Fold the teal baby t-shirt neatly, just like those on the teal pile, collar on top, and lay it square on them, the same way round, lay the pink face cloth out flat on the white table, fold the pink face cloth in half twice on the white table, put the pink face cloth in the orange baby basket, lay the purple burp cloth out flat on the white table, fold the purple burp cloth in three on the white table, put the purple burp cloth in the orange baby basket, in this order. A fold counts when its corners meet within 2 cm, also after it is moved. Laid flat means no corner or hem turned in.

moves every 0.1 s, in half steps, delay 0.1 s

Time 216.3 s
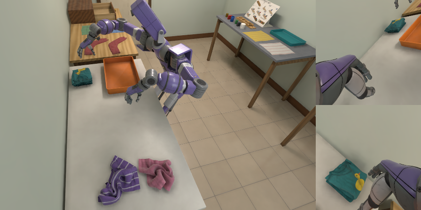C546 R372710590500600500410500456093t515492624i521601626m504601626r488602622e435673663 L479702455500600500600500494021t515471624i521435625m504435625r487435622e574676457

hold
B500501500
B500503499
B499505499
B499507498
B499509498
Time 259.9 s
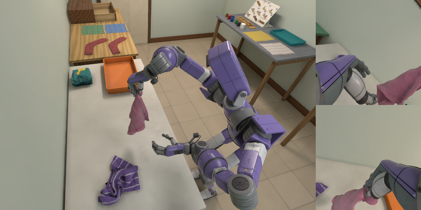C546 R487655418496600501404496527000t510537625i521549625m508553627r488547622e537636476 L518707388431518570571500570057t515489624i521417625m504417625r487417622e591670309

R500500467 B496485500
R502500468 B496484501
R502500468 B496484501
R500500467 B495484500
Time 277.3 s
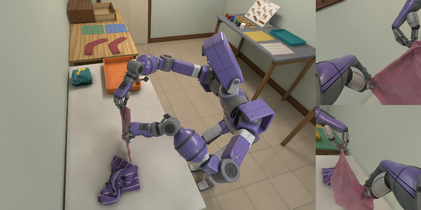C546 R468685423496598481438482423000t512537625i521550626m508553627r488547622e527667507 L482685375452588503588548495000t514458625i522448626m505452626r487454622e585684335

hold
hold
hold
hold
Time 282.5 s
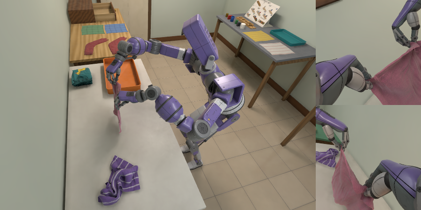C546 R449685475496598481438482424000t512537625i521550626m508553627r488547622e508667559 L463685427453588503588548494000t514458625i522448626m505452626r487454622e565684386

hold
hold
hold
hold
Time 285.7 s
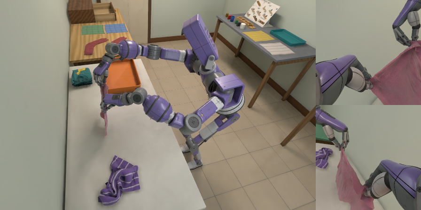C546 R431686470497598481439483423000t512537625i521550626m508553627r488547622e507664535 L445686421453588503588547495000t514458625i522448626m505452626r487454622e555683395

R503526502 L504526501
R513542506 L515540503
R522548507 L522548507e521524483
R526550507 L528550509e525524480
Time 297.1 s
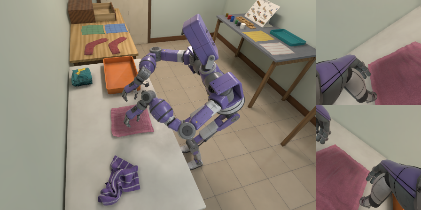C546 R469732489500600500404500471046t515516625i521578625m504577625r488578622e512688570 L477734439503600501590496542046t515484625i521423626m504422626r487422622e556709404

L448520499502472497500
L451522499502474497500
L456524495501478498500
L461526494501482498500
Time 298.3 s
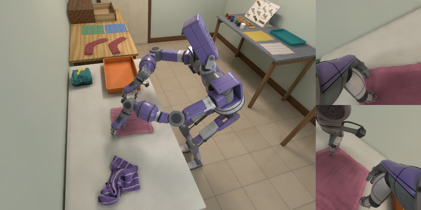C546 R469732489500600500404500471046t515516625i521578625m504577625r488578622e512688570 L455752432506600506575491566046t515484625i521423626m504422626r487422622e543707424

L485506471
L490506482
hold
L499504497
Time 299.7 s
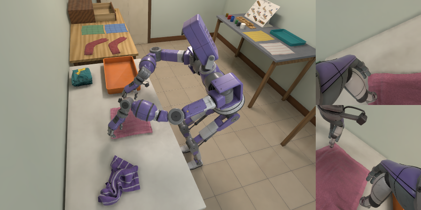C546 R469732489500600500404500471046t515516625i521578625m504577625r488578622e512689570 L453744427507600505575491565046t515484625i521423625m504422625r487422622e542701423

L528478511499516502500
L538480515498520503500
L544484517498524503500
L552488519498530503500
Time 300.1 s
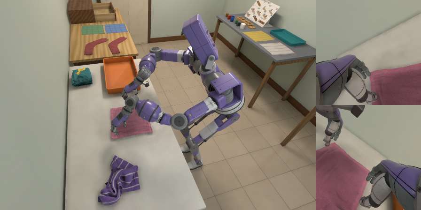C546 R469732489500600500404500471046t515516625i521578625m504577625r488578622e512689570 L459740430505600503583494556046t515484625i521423625m504423625r487422622e546704416

L559490524498534503500
L560492525498534503500e543516452
L556494524499532504500e541512455
L545498519499528504500
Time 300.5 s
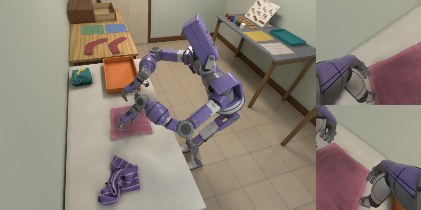C546 R469732489500600500404500471046t515516625i521578625m504577625r488578622e512688570 L471737434502600500593498535046t515484625i521423625m504423625r487422622e554709406

L532500513501520503500
L517500506500510500500
hold
hold
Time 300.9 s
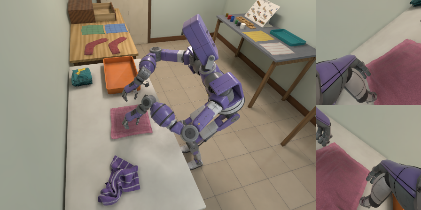C546 R469732489500600500404500471046t515516625i521578625m504577625r488578622e512689570 L477737437500600500597500524046t515484625i521423625m504423625r487422622e560711401

hold
R497506498500502500500 L498502499
R494512494500504500500 L498504499500502500500
R491520492500504500500 L498510496
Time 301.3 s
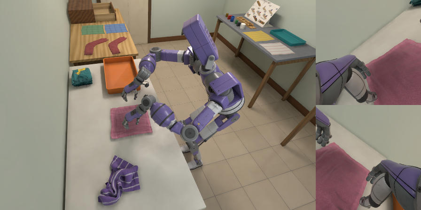C546 R469733489500600500404500472046t515516625i521578625m504577625r488578622e512689570 L476738437501600500597500524046t515484625i521423625m504423625r487422622e560711401

R488524492502506501500e495504485 L496514495500502500500
R487530491502508501500 L496518495500504500500
R488534490499508502500 L496522495
R488540492499506502500 L497526493502502501500
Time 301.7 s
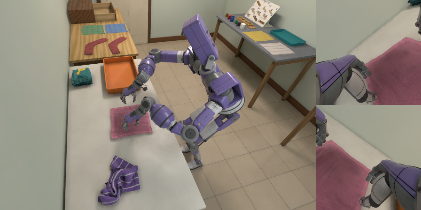C546 R467738487500600501403500477046t515516625i521578625m504577625r488578622e511690567 L476741436501600500598500521046t515484625i521423625m504423625r487422622e560711401

R492538495500504500500 L498528496502502501500
R495538497500502500500 L499530497
R497538498 L500532500
R498536499 L500530500
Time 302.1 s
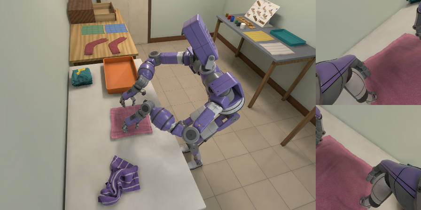C546 R465746486500600500402500479046t515516625i521578625m504577625r488578622e511694564 L475746435500600501598500520046t515484625i521423625m504423625r487422622e562714401

R501532498 L500532500
R500524500 L500526500
R500516500 L500518500
R500510500
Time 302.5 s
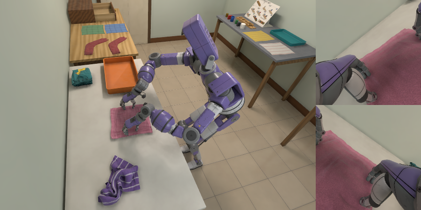C546 R465752486500600500402500479046t515516625i521578625m504577625r488578622e512698564 L475752435500600500598500520046t515484625i521423625m504423625r487422622e564716401

L500504500
hold
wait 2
R500502500 L500502500
R500504500 L500504500
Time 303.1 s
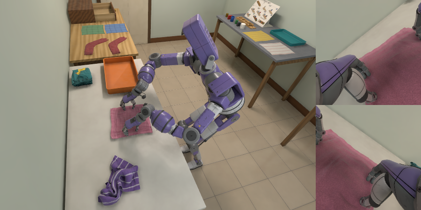C546 R465753486500600500402500479046t515516625i521578625m504577625r488578622e512698564 L475753435500600500598500520046t515484625i521423625m504423625r487422622e564717402

R500506500 L500506500
R500506500 L500508500
L500508500
R500506500m500500501
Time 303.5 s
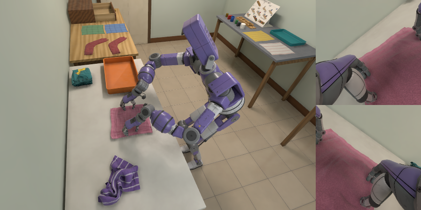C546 R465754486500600500402500479046t515516625i521578625m504577625r488578622e512699564 L475754435500600500598500520046t515484625i521423625m504423625r487422622e564717402

Lt500499500m500500501
Ri500499500
Rt500501499
hold
Lm500499500
Lt500498499
Rt500502500i500497500m500497500r500497500 Lt500496499i500502500m500503500r500503500
Rt500504501i500495500m500495500r500495500 Lt500495500i500505500m500505500r500505500
Rm500495500r500494500 L502508501r500505500
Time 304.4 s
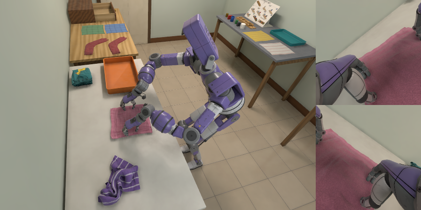C546 R465754486499600500402499479045t515516624i521577625m504577625r488577622e512699563 L475754435500600500598500520045t515483624i521423625m504423625r487422622e564717402

R502506501t500504500i500495500m500495500r500494500 Lt500496500i500505500m500505500r500506500
Rt500505500i500495500m500495500r500494500 Lt500496500i500505500m500505500r500506500
Rt500505500i500495500m500495500r500494500 Lt500496500r500506500
Rt500505500i500495500m500495500r500494500 Lt500496500i500505500m500505500r500506500
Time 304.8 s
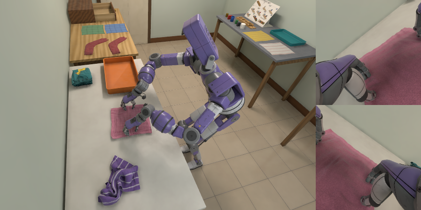C546 R465754486499600500402499479037t515519624i521572625m504571625r488569622e512699564 L475754435499600500598501520036t515480624i521428625m504429625r487430622e564717402

Rt500506500i500495500m500495500r500494500 Lt500495500i500505500m500504500r500506500
R499508502t500506500i500494500m500495500r500494500 Lt500495500i500505500m500504500r500506500
Rt500507500i500494500m500495500r500494500 Lt500495500i500506500m500505500r500506500
Rt500507500i500494500m500495500r500494500 Lt500494500i500506500r500506500
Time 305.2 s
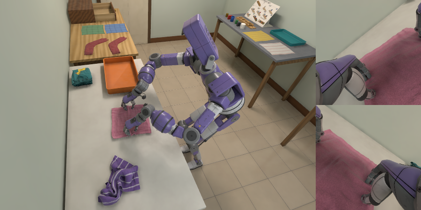C546 R465754486499600500402499479027t515523625i521566626m504565625r488562622e512699564 L475754435499600500598501520028t515476625i521432626m504433625r487437622e564717402

R500506500t500508500i500494500m500495500r500494500 Lt500494500i500506500m500505500r500506500
Rt500508499i500493499m500495500r500494500 Lt500494500i500507500m500505500r500506500
Rt501509499i500493499m500495500r500494499 Lt500494499i500507499m500505500r500506499
Rt501508499i500494500m500495500r500494499 L501508498t501494499i500508499m500505500r500506499
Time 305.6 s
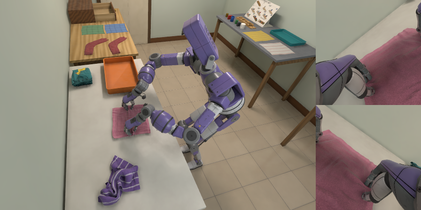C546 R465754486500600500402500479015t514529625i521559626m504560625r487555622e512699563 L475754435499600500598501520018t514471625i521438626m504438625r487445622e564717402

Ri500495500m500495500r500494500 Lt501494500i500507499m500505500r500506500
Rt500506500i500494500m500495500 Li500506500m500505500r500505500
Rt500507500i500493499m500495500 Lt500494500i500506500m500505500
Rt500503499i500493498m500494499 Lt500492499i500507499m500506499
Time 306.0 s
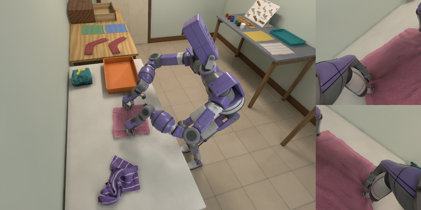C546 R465754486499600500402499479006t515533625i521554626m504554626r487548622e512699563 L475754435499600500598500520008t515467625i521444626m504443626r487452622e564717402

Ri500497499m500493499 Lt500491499i500508498m500506499
R501508503t501514496i499492497m500497498 Lt500496499i499504499m500506500
Rt502527491i498486494m501494496 Li499503499m500505500
Rt504538484i498479491m501491495 L500508500t500488497i499506498m500502499
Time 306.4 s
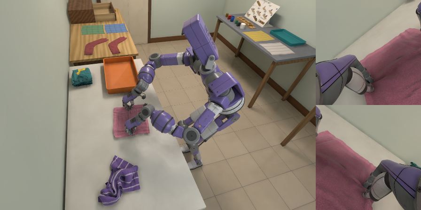C546 R465753486499600500402499479003t515533625i521552626m504551626r487547622e512699563 L475753435500600501598500520003t515466626i522447626m504448626r487453621e564717402

Rt505540481i498477489m501489494 Lt502475492i499513495m501505497
Lt504464484i498520491m501508494
Lt505461481i497522489m501510494
Li497522489
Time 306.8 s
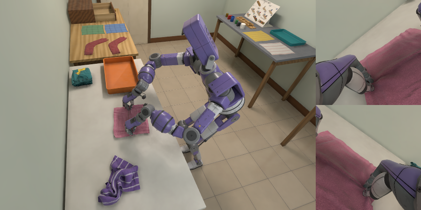C546 R465753486499600500402499479001t515536625i521551626m504552626r487547622e512699564 L475753435500600500598500520000t515464626i522448626m504449626r487453621e564717402

hold
Lt504462481
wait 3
R499496502 L501498498
R499486502 L501486498498500499500
R497476501 L500476500
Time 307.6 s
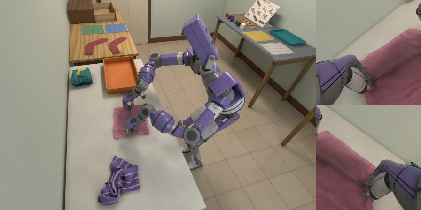C546 R465753486500600500402500479001t515536625i521551626m504553626r487547622e512699564 L475753435500600501598500520000t515462625i522448626m504450625r487453621e564717402

R500468500500502500500 L500466500i497523489
R500460500 L503460499
R500454500 L501454498498500499500
R499450502 L503452499
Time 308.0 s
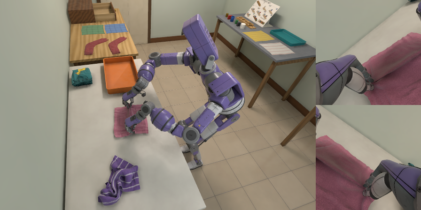C546 R465747486500600500402500480001t515536625i521551626m504553626r487547622e511696564 L476747435500600500598500521000t515462625i522448626m504450625r487453621e563715401

R503452502 L504450501
R505452503e495472504 L507450500
R507454504501500498500 L507454500
R508456505 L507458500
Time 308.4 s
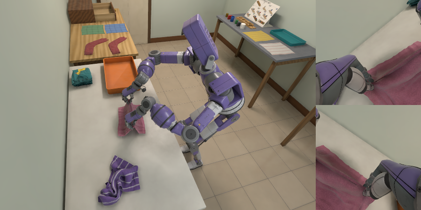C546 R466737486500600500402500480001t515536625i521551626m504553626r487547622e510692565 L477737435501600499598500521000t515462625i522448626m504450625r487453621e561711400

R511460505 L511460502
R517464506500498500500 L518462505500498500500
R522464507 L526464507e500482488
R528466509500496500500 L534468510500496500500
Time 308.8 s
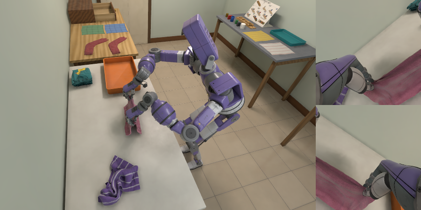C546 R468728487500600500402500479001t515536625i521551626m504553626r487547622e510688566 L479728435500600499598500521000t515462625i522448626m504450625r487453621e560708399

R531470508 L539468509
R532474509501496498500 L540474512501496498500
R534478510 L540478512501496498500
R535482513500496500500 L540484512
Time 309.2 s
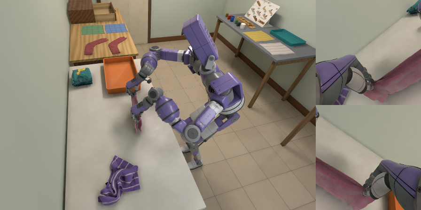C546 R474722489500600500403500477001t515536625i521551626m504553626r487547622e511685569 L487722438500600500597500524000t515462625i522448626m504450625r487453621e561706397

R536488511 L541488510498498499500
R537490510500498500500e505490518 L542490513498496499500
R537492510501498498500 L542492513e508490488
R537492512501496498500 L542492513501498498500e510478480
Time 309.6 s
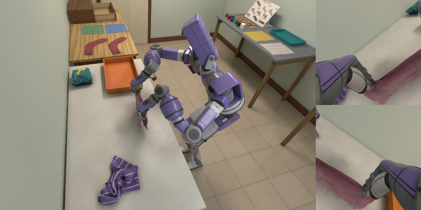C546 R482719491500600500403500475001t515536625i521551626m504553626r487547622e512684572 L495719440500600499597500526000t515462625i522448626m504450625r487453621e562706396

R538494511 L543492511501498498500e511472476
R536496511500498500500 L542496513e509472479
R534496510 L537498510500498500500e509472482
R526498507 L528498509e507478485
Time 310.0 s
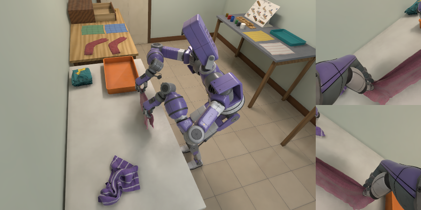C546 R490718494500600500404500473001t515536625i521551626m504553626r487547622e513683575 L504718443500600499596500527000t515462625i522448626m504450625r487453621e564701392

R518500505 L520500506e504484491
hold
L503500499
hold
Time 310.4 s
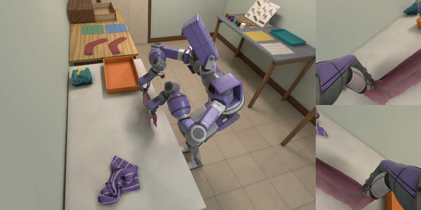C546 R494717495500600500404500473001t515536625i521551626m504553626r487547622e514682576 L509717444500600499596500528000t515462625i522448626m504450625r487453621e565698389

R500500500500498500500
hold
hold
hold
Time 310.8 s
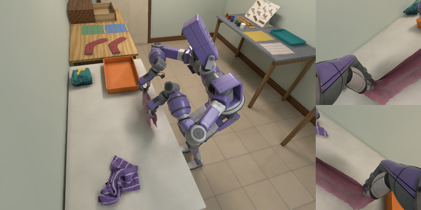C546 R494717495500600500404500472001t515536625i521552626m504553626r487547622e514682576 L509717444500600500596500528000t515462625i522448626m504450625r487453621e565698389

hold
hold
hold
hold
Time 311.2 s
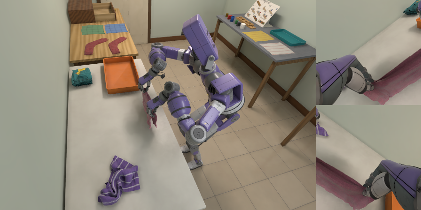C546 R494717495500600500404500472001t515536625i521552626m504553626r487547622e514682576 L509717444500600500596500528000t515462625i522448626m504450625r487453621e565698389

hold
hold
hold
hold
